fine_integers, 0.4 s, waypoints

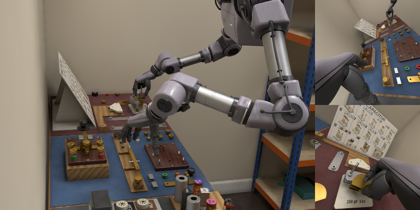R 377 -503 80, 6 3 -100, 98 -17 6, 12, tips 15 31 124, 22 59 126, 5 58 125, -12 42 57, -28 40 52. L 369 289 188, 3 -4 -100, -64 77 -5, 96, tips 15 12 123, 26 -105 124, 5 -106 125, -16 -106 122, -40 -102 103. Base. Camera 390 1381 721, -5 -94 -34, -100 3 5
37725,-50325,7980,23910,20057,991,1232,1480,3132,12436,2150,5911,12553,500,5815,12455,-1171,4240,5686,-2765,3977,5157,36864,28858,18848,-10633,29366,-776,9600,1502,1200,12308,2592,-10544,12443,500,-10621,12530,-1612,-10634,12168,-3973,-10203,10318,0,0,0

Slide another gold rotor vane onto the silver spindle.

37687,-50327,7946,24056,19857,968,1475,1481,3007,12463,2153,6045,12566,500,5943,12468,-1168,4311,5612,-2752,3975,5139,36852,28877,18876,-10773,29323,-768,9600,1501,1198,12309,2592,-10543,12443,500,-10620,12530,-1612,-10634,12168,-3972,-10203,10318,4,-17,-1
